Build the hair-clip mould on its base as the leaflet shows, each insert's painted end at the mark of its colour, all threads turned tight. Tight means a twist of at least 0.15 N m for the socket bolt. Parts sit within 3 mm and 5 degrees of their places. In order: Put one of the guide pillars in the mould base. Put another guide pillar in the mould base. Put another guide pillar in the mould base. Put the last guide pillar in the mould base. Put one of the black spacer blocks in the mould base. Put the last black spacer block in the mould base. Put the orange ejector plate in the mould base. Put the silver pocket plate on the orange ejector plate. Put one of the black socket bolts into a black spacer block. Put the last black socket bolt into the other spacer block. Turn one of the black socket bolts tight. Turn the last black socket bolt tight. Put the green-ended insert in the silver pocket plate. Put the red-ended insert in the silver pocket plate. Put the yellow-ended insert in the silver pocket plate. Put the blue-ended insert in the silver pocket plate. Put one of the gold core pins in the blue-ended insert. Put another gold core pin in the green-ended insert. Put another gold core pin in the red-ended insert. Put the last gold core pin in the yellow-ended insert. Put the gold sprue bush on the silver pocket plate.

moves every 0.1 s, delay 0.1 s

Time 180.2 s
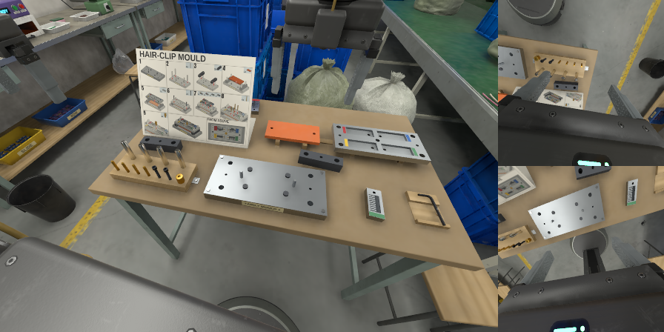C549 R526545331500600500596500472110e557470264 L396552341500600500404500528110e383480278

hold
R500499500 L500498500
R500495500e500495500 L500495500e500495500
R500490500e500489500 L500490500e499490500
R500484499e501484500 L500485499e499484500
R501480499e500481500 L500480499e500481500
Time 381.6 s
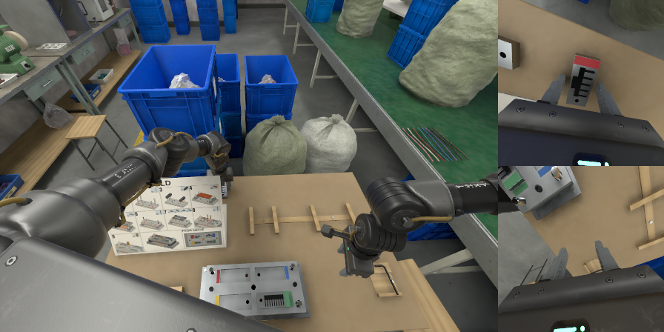C549 R568657295500600500520500598052e622561293 L468698386500600500599500516054e446591341

L500500500500500500460
L500500500500500500460
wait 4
L500495500
L500489500
L500473501
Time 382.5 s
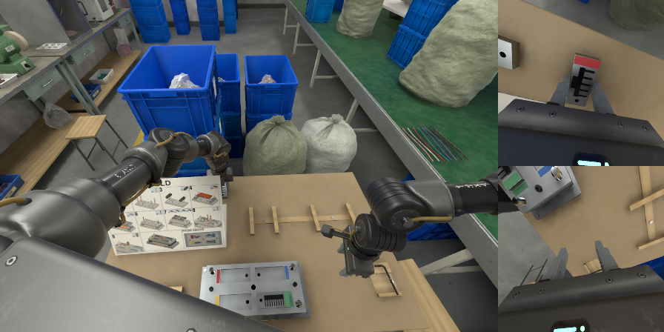C549 R568658294500600500520500598052e622561293 L468697385500600499599500516040e445590342

L500459500e475465514
L501445499
L503440497500499500500
L508439497500498500500
L512442495499497500500
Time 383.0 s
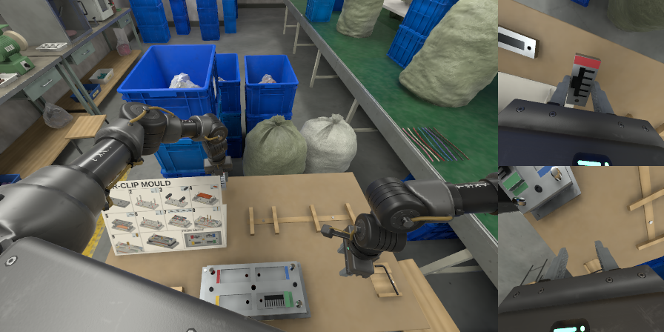C549 R568657295500600500520500598052e623561293 L469674385500600500598500517040e432571348

L518442493499495500500
L524448490500494500500
L534462482500490500500e514476504
L543477473500486500500e523482503
Re500500501 L544490466500482500500e528488502
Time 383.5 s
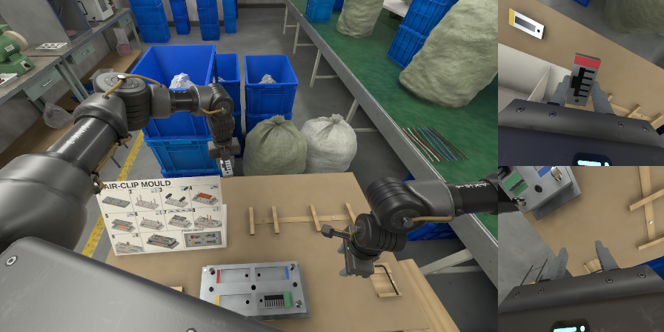C549 R568657295500600500520500598052e623561293 L481651379500600500595500530040e436557349

L540496463500481500500e524495501
L533499460499480500500e521497500
Re500500500 L526500457499480500500e517498499
L518502456500480500500e510503499
L512503455500480500500e506508499
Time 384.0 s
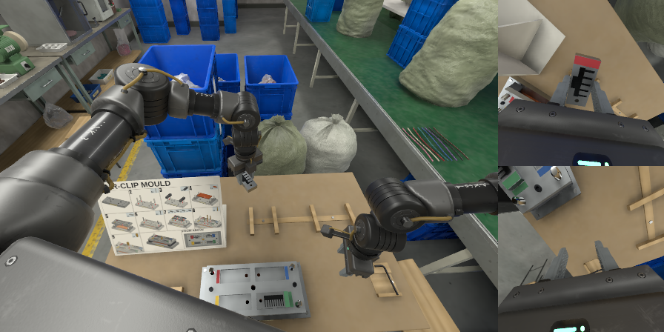C549 R568658294500600500520500598052e622561293 L499650359500600500580500560040e445557349

L507505454500480500500e505507499
L503506453500480500500e509503499
L498508452499480500500e507506499
L494507450499480500500e506507499
L489507450499480500500e508502499
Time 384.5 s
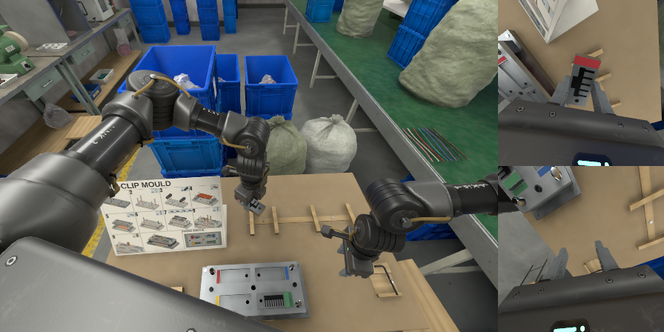C549 R568658295500600500520500598052e622561293 L501654335500600500553500585040e448561349

L487507450500480500500e512504498
L486508449500480500500e514510497
L485508448499480500500e517514495
L485507449499479500500e525508494
L485509450499480501500e532510492
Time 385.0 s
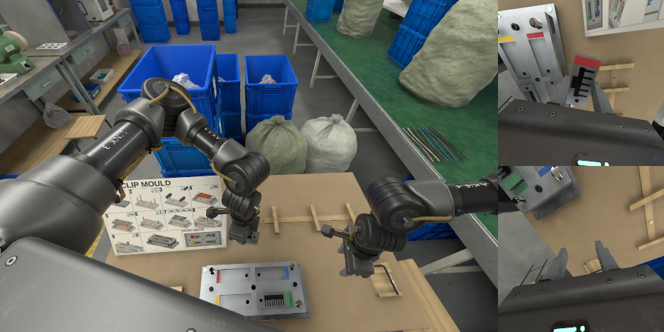C549 R568658295500600500520500598052e622561293 L495659309501600500520500598040e457565347

L487517454500482501500e531525489
L488526459500484500500e524537486
L492531474499489500500e510536487
L496529489e498529491
L499518499e494516496
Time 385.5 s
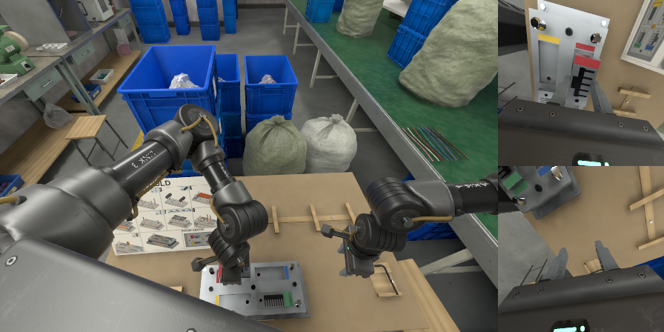C549 R568658295500600500520500598052e622561294 L489671290500600500494500600040e465581342

Le497505499
hold
L500498499
hold
L500499500
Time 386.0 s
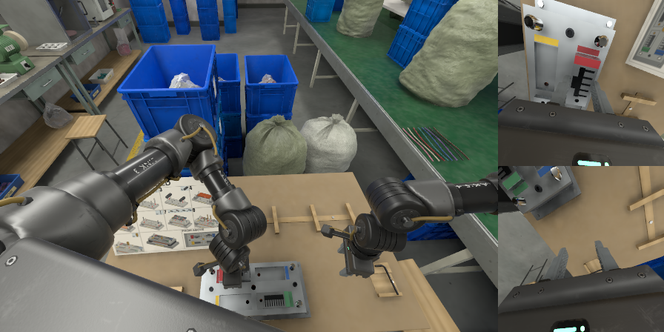C549 R568657295500600500520500598052e622561293 L489674290500600499494501600040e464582342

L501500500
L501502500
L501504499
L500504499
L500504500
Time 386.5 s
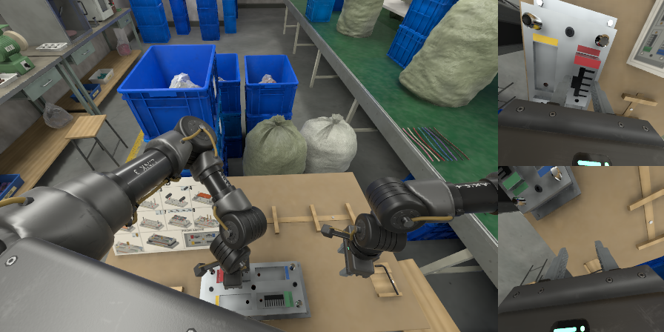C549 R568657295500600500520500598052e622561293 L489676290500600499494501600040e464584341

L500504500
L500503500
hold
hold
hold
L500502499
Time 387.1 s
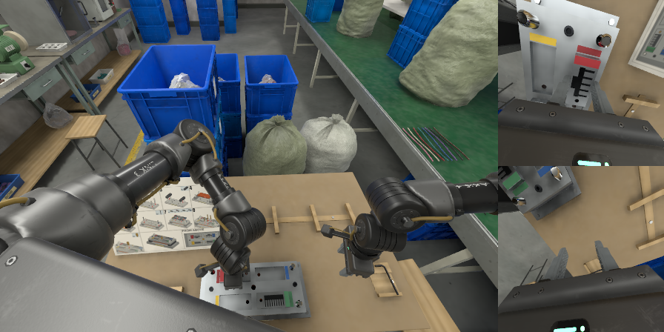C549 R568657295500600500520500598052e622561293 L489678290500600499494501600040e463585341

L500505499
L500507499
L500508499
L500508499
L500511499
L499512499
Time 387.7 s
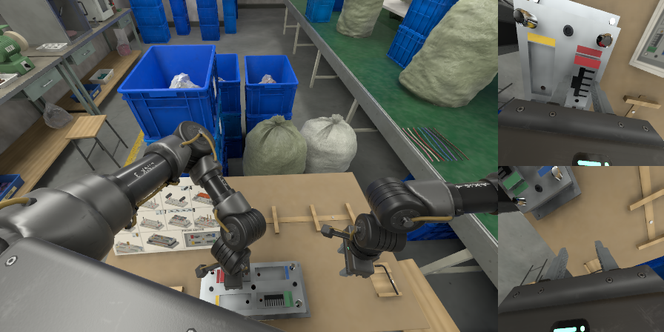C549 R568657295500600500520500598052e622561294 L490679290500600500494500600040e463586341

L499513499
L499514499
L500499501500500500500
hold
R500499501
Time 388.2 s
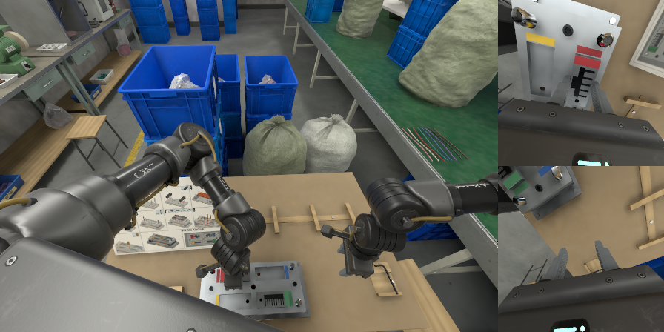C549 R568657295500600500520500598052e622561293 L490679290500600500494500600040e463587340

hold
hold
hold
L500497501
L500496501
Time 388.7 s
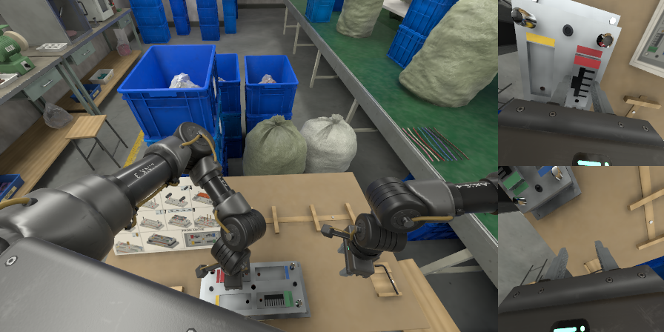C549 R568657295500600500520500598052e622561293 L490679290500600500494500600040e463587340

L500495501
hold
hold
L500498500
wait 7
L500500500500500500518
hold
hold
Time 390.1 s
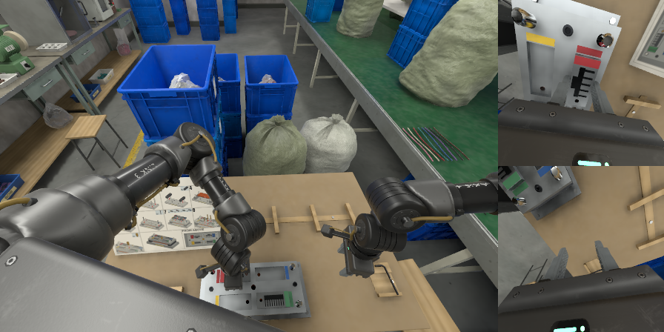C549 R568657295500600500520500598052e622561293 L490679290500600500494500600042e463587340

hold
L500495500
L500478501
L500462507
L501459523
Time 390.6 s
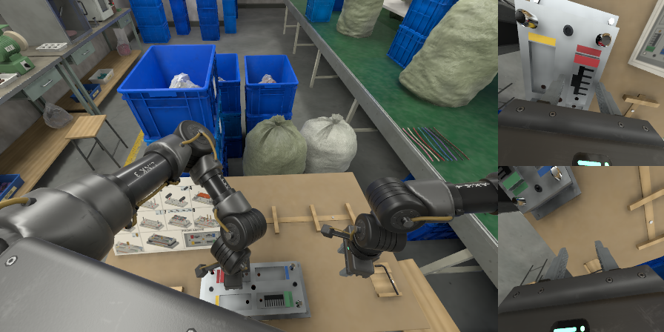C549 R568657295500600500520500598052e622561293 L490674291500600500494500600058e465580342

L502466539
L502477551
L502485557e460470512
L502489559e465476507
L504489558e472477505
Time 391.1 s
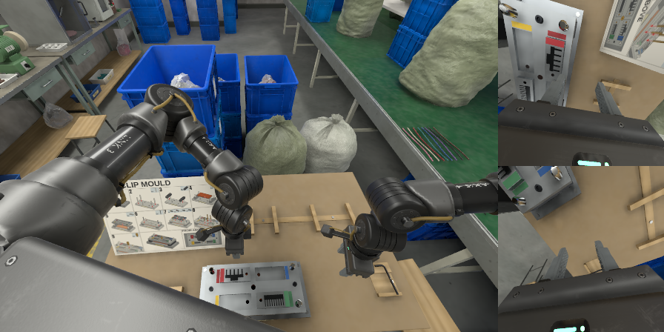C549 R568657294500600500520500598052e623561293 L491660313500600500494500600058e448563349

L504489557
L504488557
L502488558501501500500
L499489558
L495489557
